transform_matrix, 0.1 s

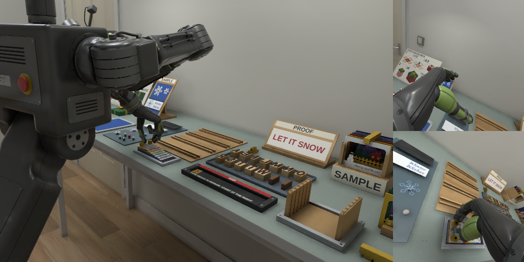R 371 -40 865, 0 -1 -100, 82 -57 0, 19, tips 15 30 125, 24 64 126, 6 64 125, -10 40 66, -21 39 60. L 495 152 1174, 51 -70 -51, -86 -43 -26, 96, tips 15 12 123, 21 -106 124, 4 -106 125, -13 -107 122, -28 -104 102. Base. Camera -461 -714 1229, 83 48 -30, 51 -86 4
right matrix: 0.570 0.821 -0.003 0.371 0.821 -0.570 -0.007 -0.040 -0.007 0.002 -1.000 0.865; gripper: 0.019; thumb: 0.015 0.030 0.125; index: 0.024 0.064 0.126; middle: 0.006 0.064 0.125; ring: -0.010 0.040 0.066; little: -0.021 0.039 0.060
left matrix: 0.040 -0.862 0.505 0.495 -0.573 -0.434 -0.695 0.152 0.818 -0.262 -0.511 1.174; gripper: 0.096; thumb: 0.015 0.012 0.123; index: 0.021 -0.106 0.124; middle: 0.004 -0.106 0.125; ring: -0.013 -0.107 0.122; little: -0.028 -0.104 0.102
base: 0.000 0.000 0.000

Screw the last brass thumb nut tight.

right matrix: 0.573 0.819 -0.002 0.372 0.819 -0.573 -0.006 -0.040 -0.006 0.002 -1.000 0.865; gripper: 0.008; thumb: 0.015 0.037 0.125; index: 0.024 0.057 0.126; middle: 0.006 0.059 0.125; little: -0.022 0.039 0.059
left matrix: 0.040 -0.862 0.505 0.495 -0.575 -0.433 -0.694 0.152 0.817 -0.263 -0.513 1.175
